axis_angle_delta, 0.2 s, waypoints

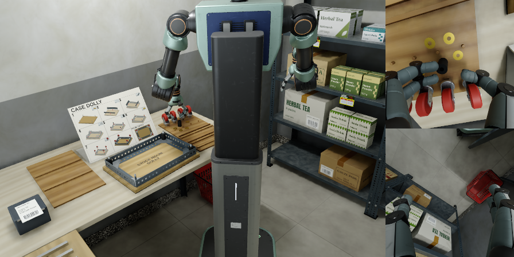R 514 -300 221, 0 0 -100, 0 100 0, 126, tips 0 -75 146, 12 74 147, -12 74 147. L 418 373 71, 0 0 -100, -49 87 0, 33, tips 0 26 129, 12 -25 131, -12 -25 131. Base. Camera -1275 -48 895, 87 17 -46, 16 -99 -6

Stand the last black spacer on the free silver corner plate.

right position: 0.0 0.0 0.0; thumb: 0.0 0.0 0.0; index: 0.0 0.0 0.0; middle: 0.0 0.0 0.0
left position: 1.6 -0.4 -1.0; rotation: 0.24 -0.11 0.96 1.1; gripper: 3.3; thumb: 0.0 0.0 0.0; index: 0.0 0.0 0.0; middle: 0.0 0.0 0.0
base: 0.0 0.0 0.0
